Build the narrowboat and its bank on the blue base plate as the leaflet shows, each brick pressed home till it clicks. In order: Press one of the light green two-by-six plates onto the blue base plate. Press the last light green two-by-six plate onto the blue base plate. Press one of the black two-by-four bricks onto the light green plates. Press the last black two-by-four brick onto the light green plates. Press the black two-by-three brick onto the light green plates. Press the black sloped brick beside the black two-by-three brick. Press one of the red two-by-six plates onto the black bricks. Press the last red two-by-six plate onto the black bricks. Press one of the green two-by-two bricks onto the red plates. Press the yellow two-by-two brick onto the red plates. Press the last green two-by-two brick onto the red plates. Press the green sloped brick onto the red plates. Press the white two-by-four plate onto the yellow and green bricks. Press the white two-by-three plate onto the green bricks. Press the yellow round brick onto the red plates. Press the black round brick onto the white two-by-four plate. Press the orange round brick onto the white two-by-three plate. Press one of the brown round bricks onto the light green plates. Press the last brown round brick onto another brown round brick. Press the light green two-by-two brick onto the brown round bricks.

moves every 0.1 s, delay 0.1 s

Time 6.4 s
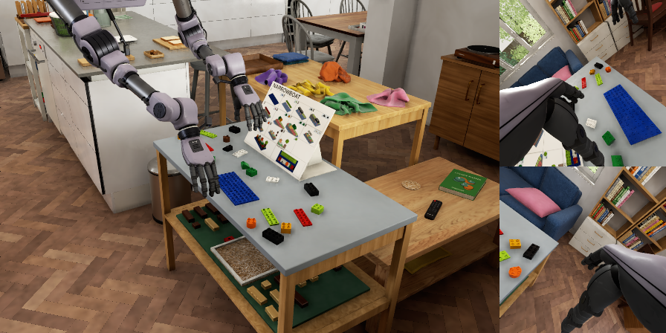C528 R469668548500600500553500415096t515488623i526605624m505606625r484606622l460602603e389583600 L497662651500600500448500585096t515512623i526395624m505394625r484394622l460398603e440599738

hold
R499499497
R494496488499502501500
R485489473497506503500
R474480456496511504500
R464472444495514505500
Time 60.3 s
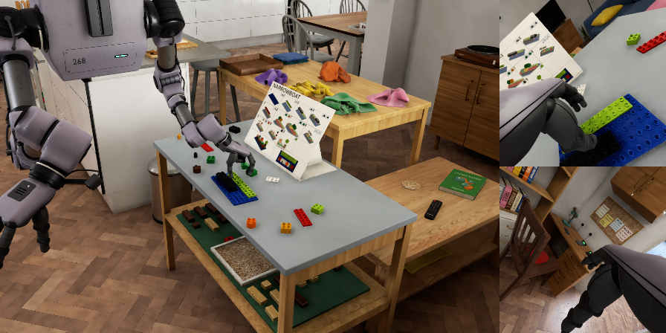C528 R398632415479596480459473413096t515488623i526605624m505606625r484606622l460602603e368623507 L499701627500600500408500460054t515488624i524419626m505419625r489459564l473462558e431628681

L535497511500503500500
L524498508
L514499505
L506500502
hold
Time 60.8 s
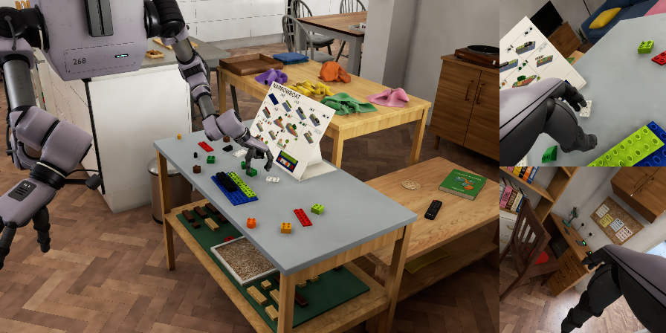C528 R398632415479596480459473413096t515488623i526605624m505606625r484606622l460602603e368623507 L511700631500600499407500463055t515488624i524419626m505419625r489459566l473462559e447621687

hold
B499500501
B495503508
B487508521
B478513535
B469517549
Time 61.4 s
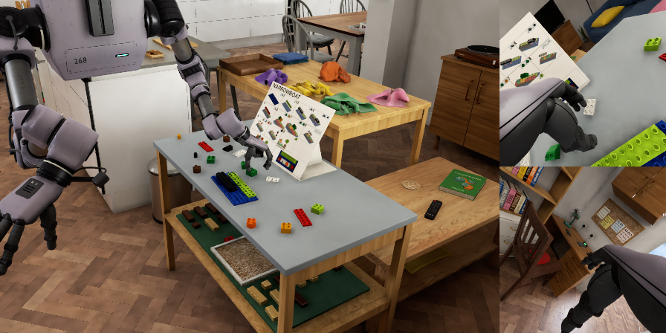C528 R405632420480596479463473411096t515488623i526605624m505606625r484606622l460602603e373623512 L509700640500600499409500459055t515488624i524419626m505419625r489459566l473462559e442621696

B462520559
B458522566
B455523571
B454523573
B456523570
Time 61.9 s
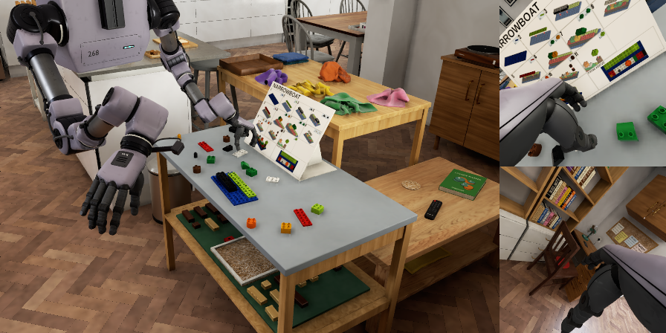C528 R445632456485596475485473405096t515488623i526605624m505606625r484606622l460602603e393623538 L493700694500600499422500438055t515488624i524419626m505419625r489459566l473462559e412621734

B461521562
B467518553
B473514543
B481510531
B490505516
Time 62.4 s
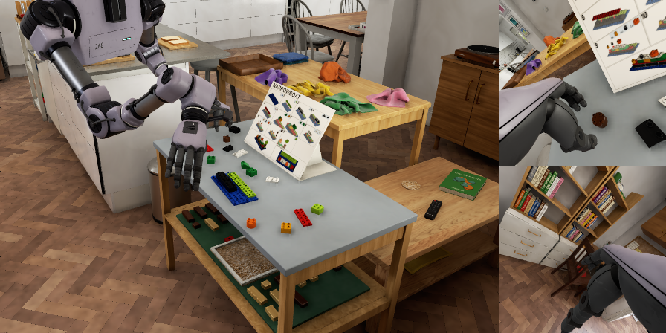C528 R471633493490596472505473404096t515488623i526605624m505606625r484606622l460602603e402623561 L468700737500600499436500423055t515488624i524419626m505419625r489459566l473462559e384621756

hold
hold
hold
hold
hold
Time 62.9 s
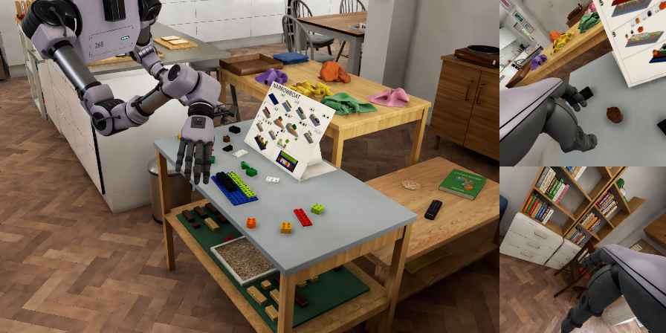C528 R473632496491596472507473404096t515488623i526605624m505606625r484606622l460602603e402623561 L466700739500600500437500422055t515488624i524419626m505419625r489459566l473462559e383621756

hold
L506499506
L513498514500501500500
L523497525501503500500
L531497533501504500500
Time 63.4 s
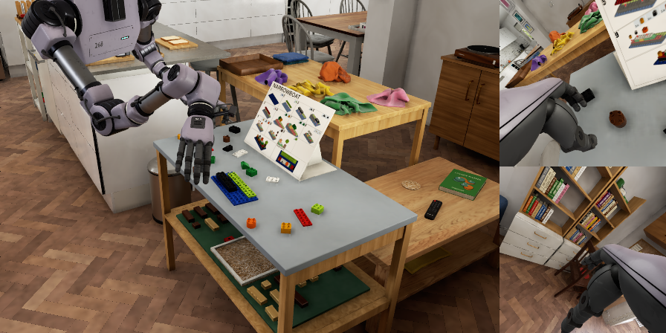C528 R473632496491596472507473404096t515488623i526605624m505606625r484606622l460602603e402623561 L470700743500600500437500423055t515488624i524419626m505419625r489459566l473462559e391616763

L533499536500503500500
L530502533500503500500
L520507521
L511509511500501500500
L503506503
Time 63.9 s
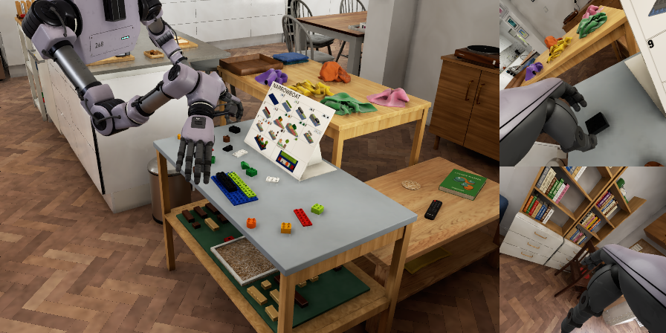C528 R473632496491596472507473404096t515488623i526605624m505606625r484606622l460602603e402623561 L484701759500600500433500426055t515488624i524419626m505419625r489459566l473462559e404609769

L500502501
hold
L500500500
hold
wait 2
L501500499
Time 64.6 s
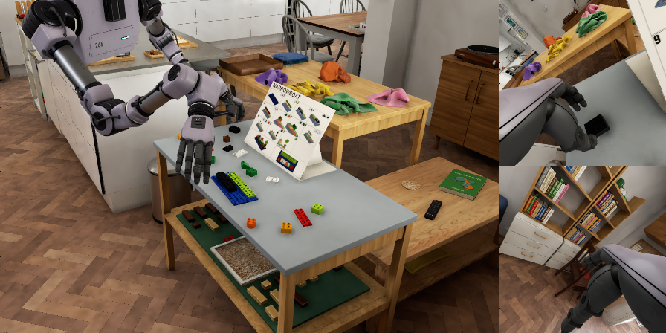C528 R473632496491596472507473404096t515488623i526605624m505606625r484606622l460602603e402623561 L485702760500600500433500426055t515488624i524419626m505419625r489459566l473462559e404610769

hold
hold
hold
L499508500t500496500i500503500m500503500
L499517500t500492500i499507500m500507500
L499522499t500490500i499510500m500510500
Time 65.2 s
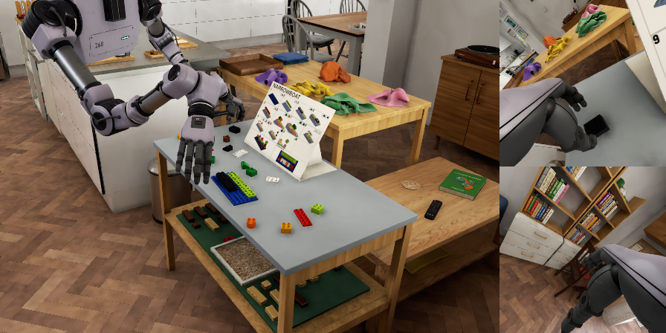C528 R473633496491596472507473404096t515488623i526605624m505606625r484606622l460602603e402623561 L485705760500600500432500426051t515486624i523420626m505420625r489459566l473462559e402615765

L500521499t500489500i499511500m500510500
L500515499t500490500i499511500m500510500
L499508500t500490500m500511500
L499503500t500501500i500502500m500500499
Lt502488497i500506498m500504498r500500499l500500499
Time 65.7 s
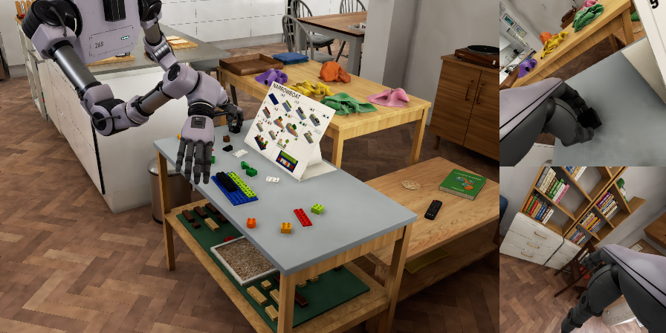C528 R473632496491596472507473404096t515488623i526605624m505606625r484606622l460602603e402623561 L485712759500600500432500426028t514476625i522433626m505433626r489459566l473462559e400621760

Lt503474491i499512495m500509495r500500497l500500497
Lt504467487i499517494m500514494
Lr500500497l500500498
Li498519494m500516494r500500497l500500498
Lt504469488l500500498
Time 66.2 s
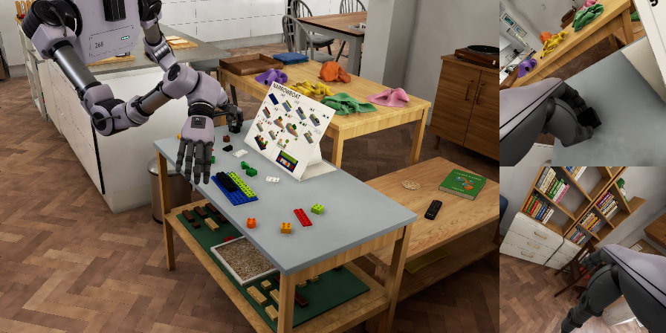C528 R473633496491596472507473404096t515488623i526605624m505606625r484606622l460602603e402623561 L485712759500600500432500426026t515473624i522433625m505433624r489459562l473462556e400622759

Lr500500497l500500498
hold
Lr500499497l500499498
hold
hold
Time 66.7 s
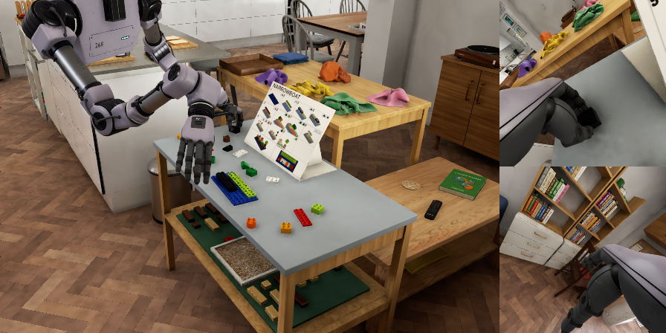C528 R473632496491596472507473404096t515488623i526605624m505606625r484606622l460602603e402623561 L485712759500600500432500426026t515474624i522433625m505433624r488459558l473462553e400622760

L500495501r500499499l500499499
L500488501
L501479500
L501474500
L500479500
